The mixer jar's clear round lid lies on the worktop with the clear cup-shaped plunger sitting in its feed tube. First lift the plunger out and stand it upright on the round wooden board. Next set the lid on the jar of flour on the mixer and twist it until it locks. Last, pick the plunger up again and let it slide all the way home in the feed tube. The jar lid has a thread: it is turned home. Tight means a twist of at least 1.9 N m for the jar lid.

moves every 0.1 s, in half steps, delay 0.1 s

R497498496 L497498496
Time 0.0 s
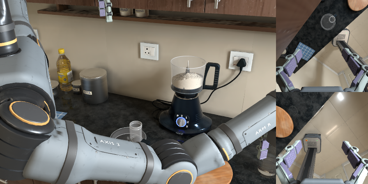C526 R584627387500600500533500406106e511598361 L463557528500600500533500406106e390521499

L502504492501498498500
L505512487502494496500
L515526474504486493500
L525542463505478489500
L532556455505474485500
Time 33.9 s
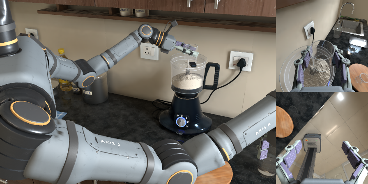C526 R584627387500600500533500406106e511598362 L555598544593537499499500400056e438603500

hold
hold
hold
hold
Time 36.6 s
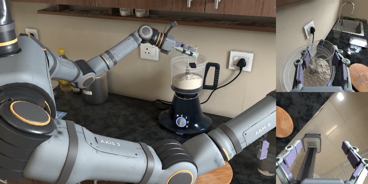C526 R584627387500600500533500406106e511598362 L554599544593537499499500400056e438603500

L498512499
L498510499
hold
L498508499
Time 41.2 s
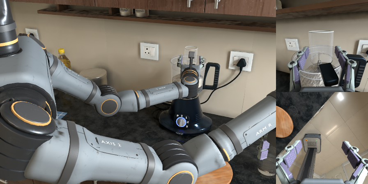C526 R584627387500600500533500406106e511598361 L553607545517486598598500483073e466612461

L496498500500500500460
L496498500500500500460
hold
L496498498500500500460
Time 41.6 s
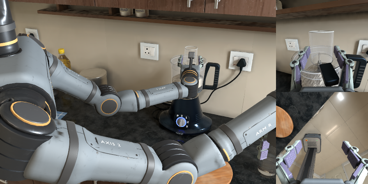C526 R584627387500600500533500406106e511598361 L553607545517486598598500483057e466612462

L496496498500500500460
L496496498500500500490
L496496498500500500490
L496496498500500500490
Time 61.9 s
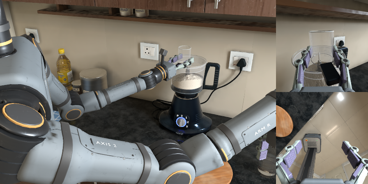C526 R583626386500600500533500406106e512597362 L546607547575485564565501424055e431626478

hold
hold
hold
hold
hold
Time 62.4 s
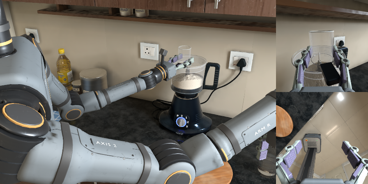C526 R583626386500600500533500406106e512597362 L546607547575485564565501424055e431626478

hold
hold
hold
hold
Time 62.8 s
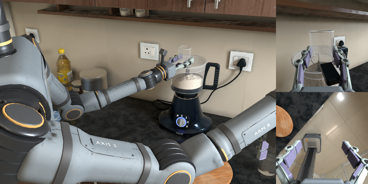C526 R583626386500600500533500406106e512597362 L546607547575485564565501424055e431626478

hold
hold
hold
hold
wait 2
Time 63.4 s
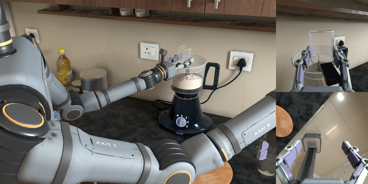C526 R583626386500600500533500406106e512597362 L546607547575485564565501424055e431626478

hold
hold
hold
L503524504
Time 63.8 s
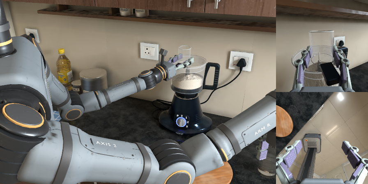C526 R583626386500600500533500406106e512597362 L546607547575485564565501424055e431626478

L501516503
L499508502
L497502501
L496496500
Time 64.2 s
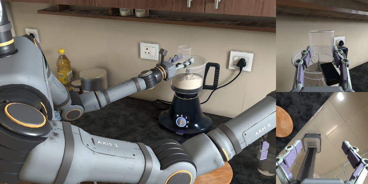C526 R584627386500600500533500406106e512597362 L546607547575485564565500424055e429626478

L493492501
L494490499
L494488499
L494488499
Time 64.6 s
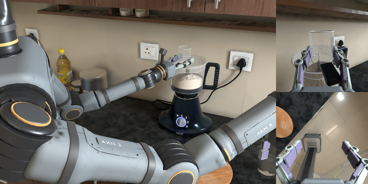C526 R584627387500600500533500406106e511598361 L546607547576486563564500423055e427626479

hold
hold
hold
hold
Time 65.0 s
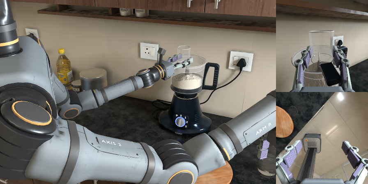C526 R584626387500600500533500406106e511598362 L545607547578486561561500421055e426626480

L499488497
hold
hold
hold
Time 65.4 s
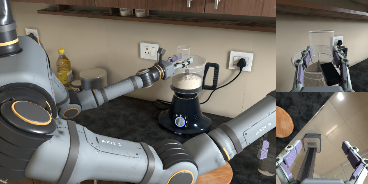C526 R584627387500600500533500406106e511598362 L545607547578487561561500421055e426626480

hold
hold
hold
hold
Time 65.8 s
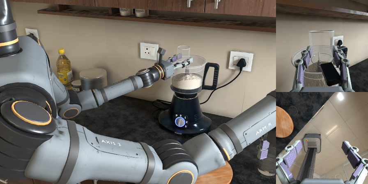C526 R584627387500600500533500406106e511598362 L545607547578487561561500421055e426626480

hold
hold
hold
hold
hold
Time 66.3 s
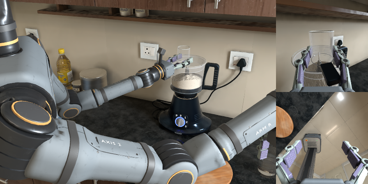C526 R584627387500600500533500406106e511598361 L545607547578487561561500421055e426626480

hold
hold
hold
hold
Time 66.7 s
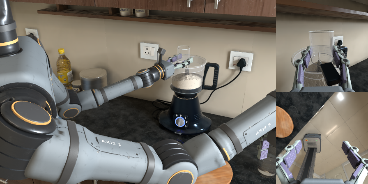C526 R584627387500600500533500406106e511598361 L545607547578487561561500421055e426626480

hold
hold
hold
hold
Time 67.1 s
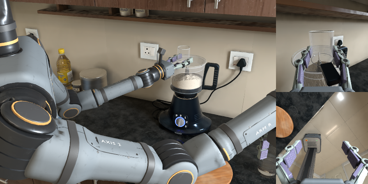C526 R584627387500600500533500406106e511598361 L545607547578487561561500421055e426626480

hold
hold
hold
L496494498
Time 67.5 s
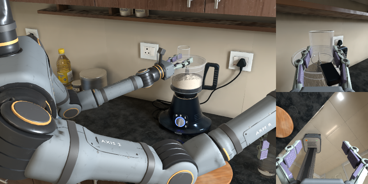C526 R584627387500600500533500406106e511598361 L545607547578487561561500421055e426626480

L496500500501500498500
L496502500
hold
hold
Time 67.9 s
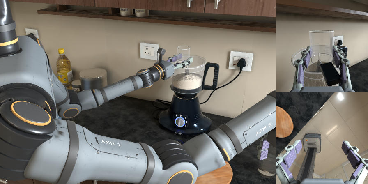C526 R584627387500600500533500406106e511598361 L545607547578486561561500421055e426625481

hold
hold
hold
hold
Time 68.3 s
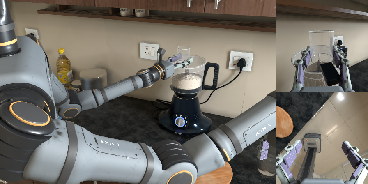C526 R584627387500600500533500406106e511598362 L545607547578486561561500421055e426625481

R498500499 L496500500
R498504499e502502501 Le503506499
R498510499e502508501
R496516500e502514501 Le503516504
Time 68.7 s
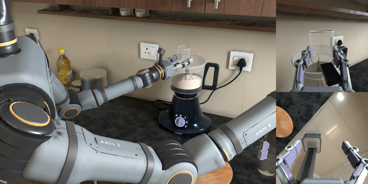C526 R584627387500600500533500406106e511598361 L545607547578486561561500421055e426626481

R496520500e502520501 Le504520506
R496526500e502524501 Le504524506
R498532499e504530502 Le504528509
R498538499e504534502 Le506532510
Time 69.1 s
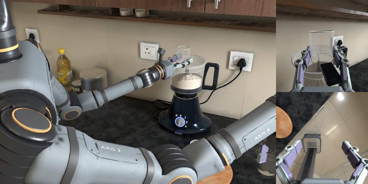C526 R584631387500600500533500406106e511603362 L545607547578486561561500421055e426629482

R498542499e504538502 Le505536512
R496544498e504542502 Le507538513
R496548498e502546501 Le509540513
R496552498e502548501 L496498500e509542513
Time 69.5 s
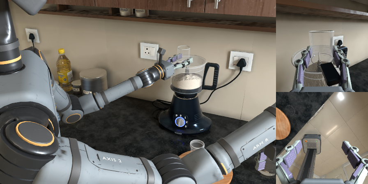C526 R584638387500600500533500406106e511610361 L545607547578487561561500421055e427635484

R496556498e502550501 Le511542514
R498558499e502552501 Le512542513
R496558500e502552501 Le513542514
R496558498e502552501 Le514542512
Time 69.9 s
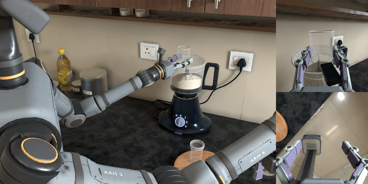C526 R584647387500600500533500406106e511619361 L545607547578487561561500421055e428642487

R496560498e502552501 Le516542513
R496558498e502552501 Le516542513
R496556498e502552501 Le517542511
R496554498e504550502 L496500500e519542512
